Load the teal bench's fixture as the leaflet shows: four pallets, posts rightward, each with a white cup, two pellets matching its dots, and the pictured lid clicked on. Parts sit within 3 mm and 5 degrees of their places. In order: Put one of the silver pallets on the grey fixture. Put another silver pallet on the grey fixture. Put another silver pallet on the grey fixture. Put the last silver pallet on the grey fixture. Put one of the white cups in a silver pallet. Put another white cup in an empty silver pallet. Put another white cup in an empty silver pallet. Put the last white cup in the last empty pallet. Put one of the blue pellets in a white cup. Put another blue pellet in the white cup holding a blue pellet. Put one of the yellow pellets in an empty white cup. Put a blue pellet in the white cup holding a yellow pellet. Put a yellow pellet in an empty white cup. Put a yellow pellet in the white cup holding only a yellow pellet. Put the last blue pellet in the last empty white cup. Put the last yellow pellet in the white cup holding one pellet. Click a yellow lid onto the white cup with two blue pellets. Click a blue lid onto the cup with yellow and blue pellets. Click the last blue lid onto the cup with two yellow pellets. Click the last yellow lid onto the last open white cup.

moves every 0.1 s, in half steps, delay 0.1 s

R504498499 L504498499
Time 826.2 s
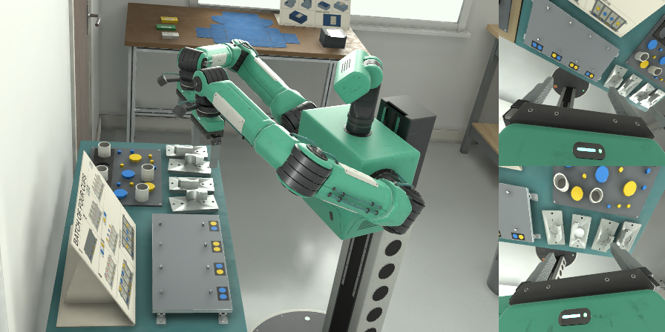C531 R480748721500600500455500589110e518718802 L496725634499600500456500590110e554686562

R505508505500502500500 L510498486
R505524517500504500486 L521498468
R508546531500510500500 L535498445
R510564543500520500500 L547498422
R511574551500526500500e540590527 L551498411e556510427
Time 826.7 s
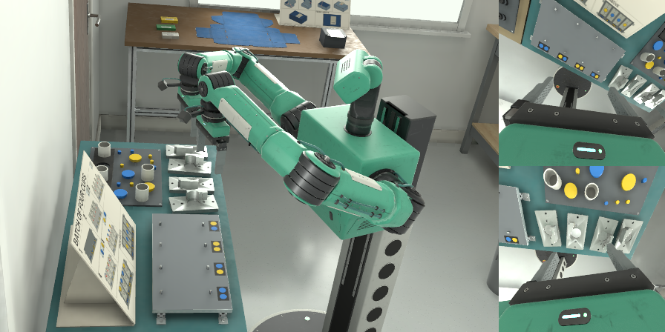C531 R481758728500600499463501593096e523731806 L503725622499600500456500590110e561688551

R510578555500528500500e552578527 L553498409e560510428
R511586563502532500500e566570529 L555498409e563514432
R511580559502530502500e567552524 L553498411e565520435
R509574551502526502500e563532521 L553498409e566522439
R509574547500522500500 L552500407e569524443
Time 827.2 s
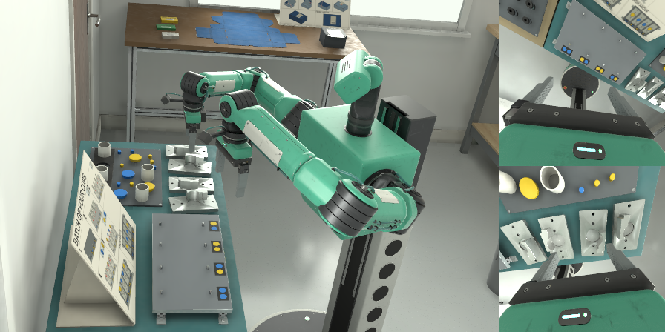C531 R483780744500600500490500599096e540748813 L517724597499600500456500590110e580692532

R506564535500516500500 L552500407e572524446
R506548521 L553498409e577520453
R503528508 L553498409e587504462
R504510501 L553498409e585508466
L553496409e577524468
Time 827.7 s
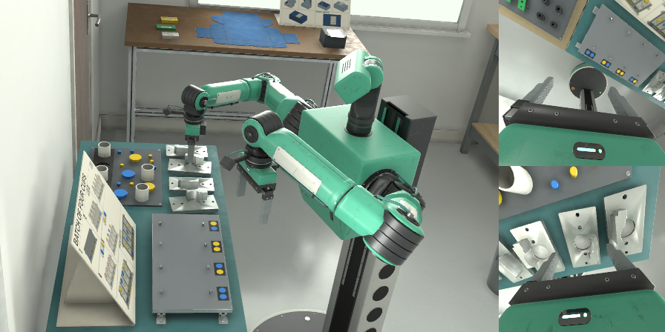C531 R484792749500600500497500600096e547752815 L531725572499600500456500590110e603696519

R502498500 L553498409e574532470
L551500409e575526476
L551500409e581514485
L553498411e575518488
L553496413e565528488
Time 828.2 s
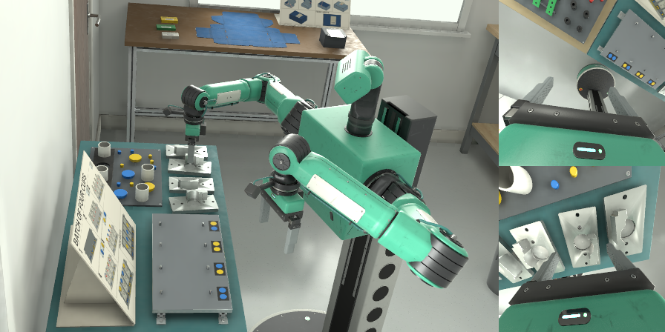C531 R484792749500600500497500600096e547752815 L545725547499600500456500590110e625703513

L543498423e551528491
L532500443e534518496
L519498468
L508498488
hold
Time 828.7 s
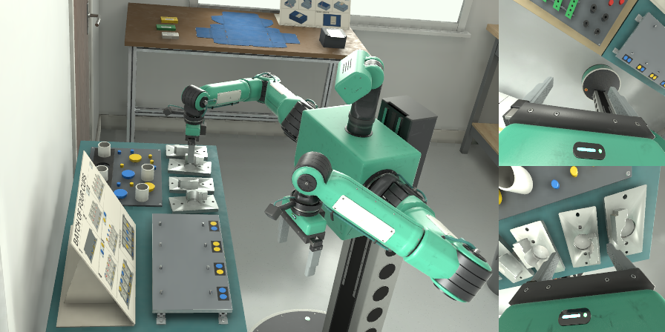C531 R484792749500600500497500600096e547752815 L552725533499600500456500590110e634708512

hold
L502498502
hold
hold
R504496499 L504496501
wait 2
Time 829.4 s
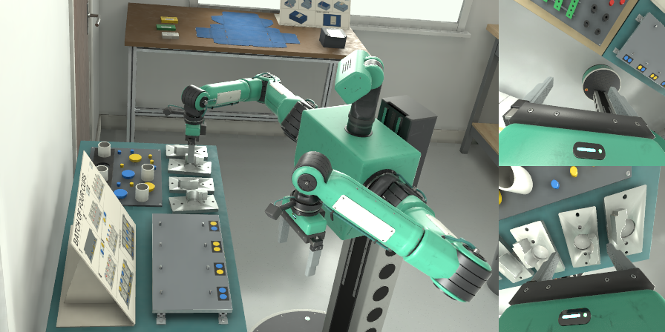C531 R484792749500600500497500600096e547752815 L552724533499600500456500590110e635708512

hold
R502516502
R500534502
R501546504500502500500
R503550504
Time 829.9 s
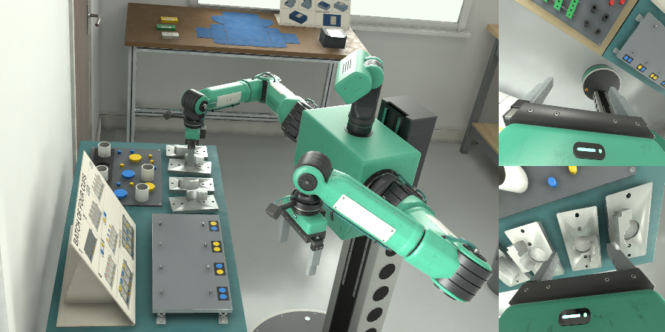C531 R484798749500600500498500600096e548752815 L552724533499600500456500590110e635708512

R504542501
R502530500e498486502
R502516500e496486501
Re498494500
hold
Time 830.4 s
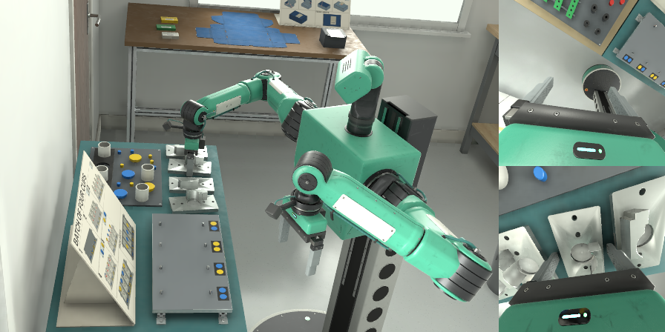C531 R484806749500600500498500600096e549749816 L552724533499600500455500590110e635708512

hold
R502498500500500500460
R502498500500500500460
R502498500500500500460
R502498502500500500490
R502498502500500500490
R502498500500500500490
hold
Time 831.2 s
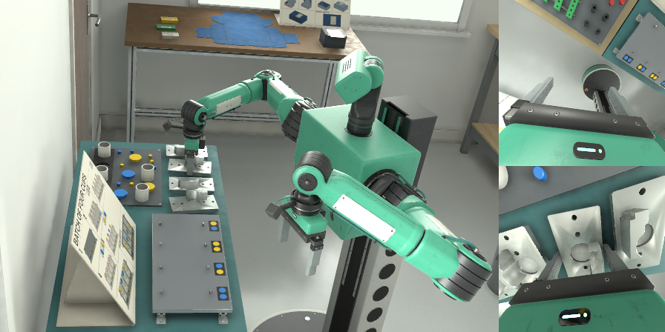C531 R484806749500600500498500600080e549749816 L552724533499600500456500590110e635708512

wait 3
R500474500
R500448500
R502422489
R504408475
R504428442e443478488
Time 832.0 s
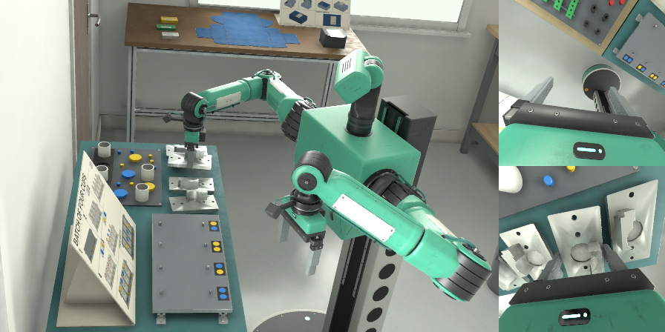C531 R484794748500600500498500600080e546748815 L552724534499600500455500590110e635708512

R506460409
R507482395500498500500
R509492393
R511494392500498500500
R511494392 L504498501
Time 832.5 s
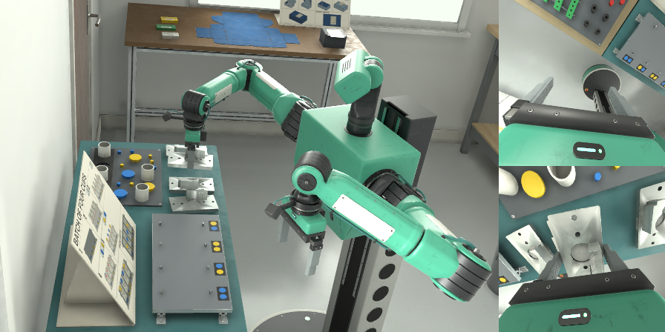C531 R485786722500600501497499600080e520734805 L552724533500600500456500590110e635708512

R511494392498498500500e403436426
R509496393498496500500
R509494393
R509494391
R509494391500498500500
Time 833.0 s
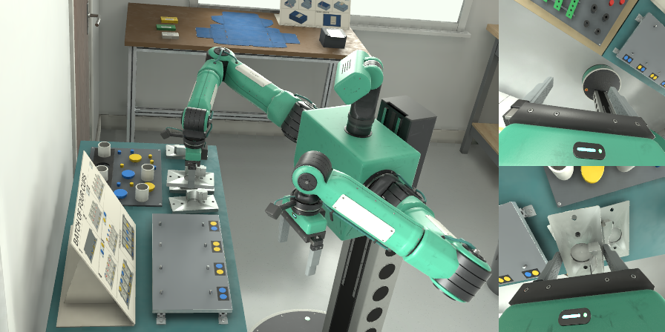C531 R487786693500600501495499600080e495718781 L552724533499600500456500590110e635708512

R509494393e433462386
R509496393498498500500e443466386
R509494393e453474385
R509494393498498500500e460480383
R507494393e468486382
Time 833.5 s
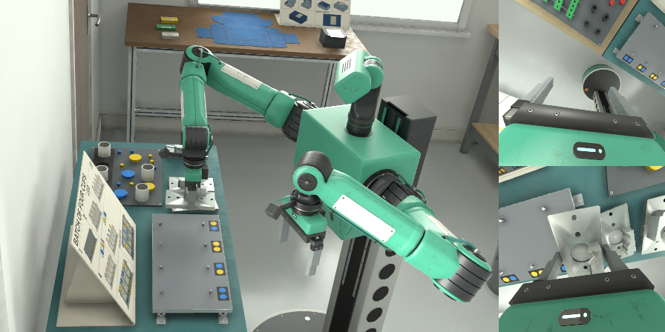C531 R489785663500600501493499600080e480710749 L552724533499600500455500590110e635708512

R507494393498498500500e475490385
R507496393498496500500e482496387
R507496391e489498384
R509496393e496500387
R507494393498498500500e501504392
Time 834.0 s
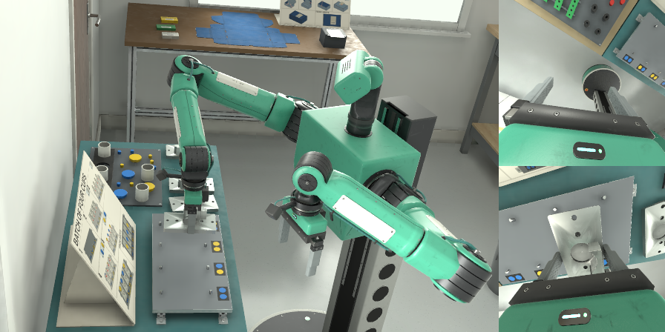C531 R491785633500600501491499600080e476708718 L552724533499600500455500590110e635708512

R507492393e507506393
R507494393498498502500e513510392
R507494393e519510393
R507494393498498500500e524514396
R507496395498498500500e528520399
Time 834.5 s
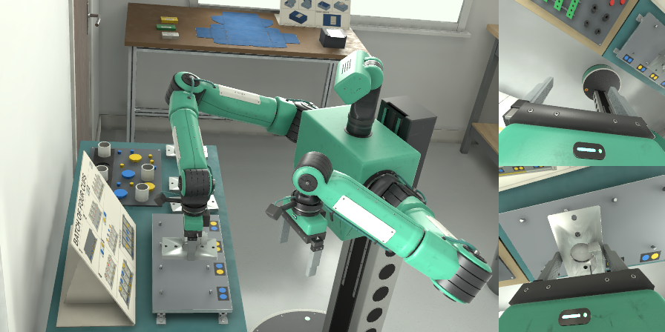C531 R493784603500600501490499599080e480710689 L553724533499600500455500590110e635708512

R506504401e531526403
R504512412e533528413
R503526440498498500500e523532439
R503532473e512528465
R501520494
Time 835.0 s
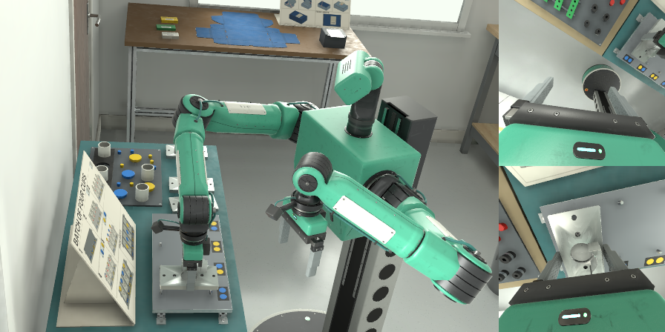C531 R494789580501600501488499599080e487717671 L553725533499600500455500590110e635708512

hold
R500496502
R500496502
hold
hold
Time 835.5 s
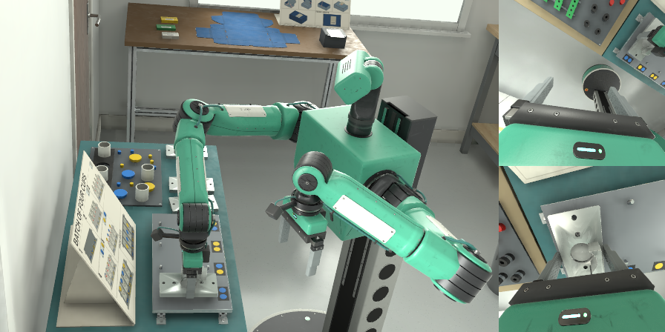C531 R494791579500600500488500599080e487718670 L553724533499600500456500590110e635708512

R499494504
R499494506
hold
hold
hold
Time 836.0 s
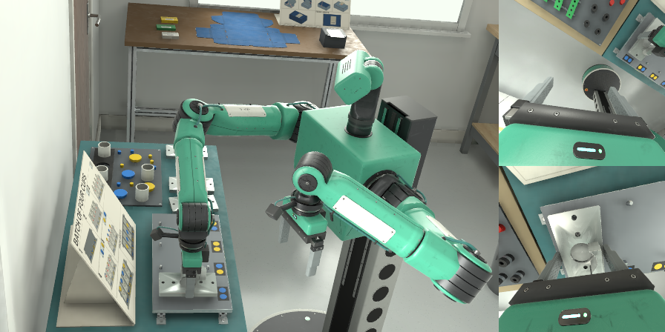C531 R494791580500600500488500599080e487718671 L553724533499600500455500590110e635708512

R500508500500500490500
R498522498501502482500
R498524500502502487500
R502516502
R502514502
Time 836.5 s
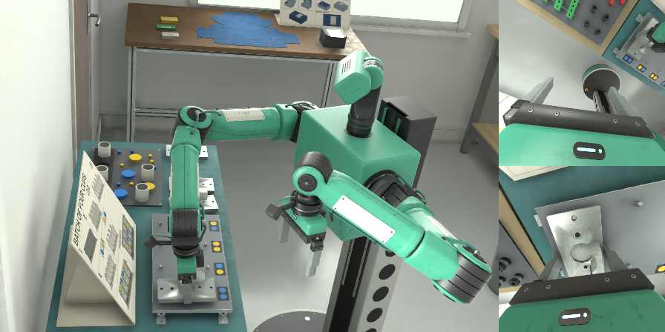C531 R493796579509600501489500599080e486723670 L552725533499600500456500590110e635708512

R502512502
R502508502500500498500
hold
hold
R503508504
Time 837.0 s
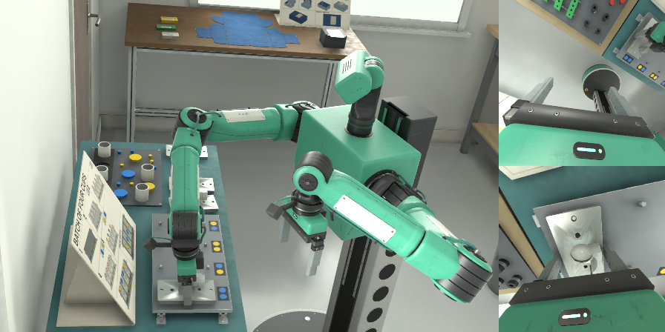C531 R493797579509600501488500599080e486724670 L553724533499600500456500590110e635708512

hold
R503498504
R502488502
R502478502
R502470502
R502476502
hold
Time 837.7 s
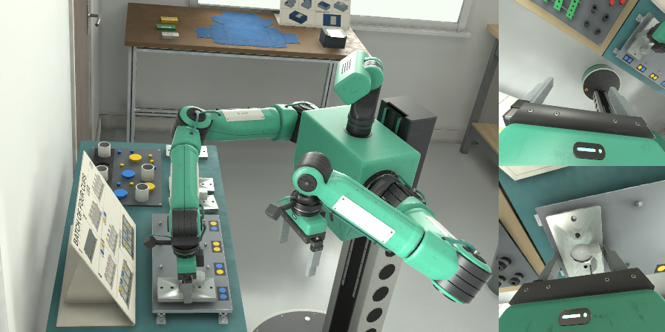C531 R494794579509600501488500599080e486722670 L553724533499600500455500590110e635708512

hold
hold
R499496504
R499498504
R501504504
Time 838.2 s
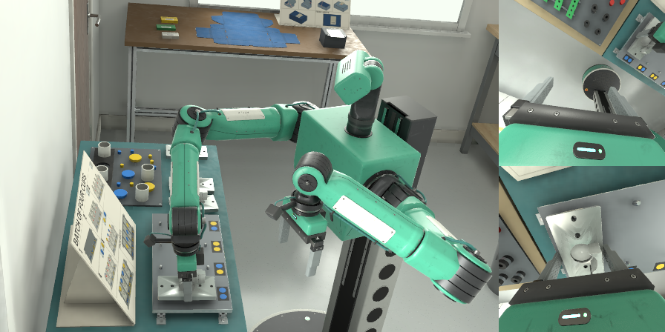C531 R493794579509600501489500599080e486723670 L553724533499600500455500590110e635708512

R501510504
R500512502
R500512502
hold
hold
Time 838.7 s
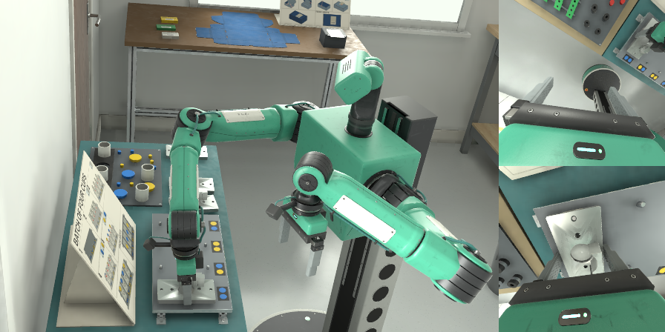C531 R493797579509600501488500599080e486724670 L553724533499600500455500590110e635708512

R500502502500500500510
hold
hold
hold
R501494504
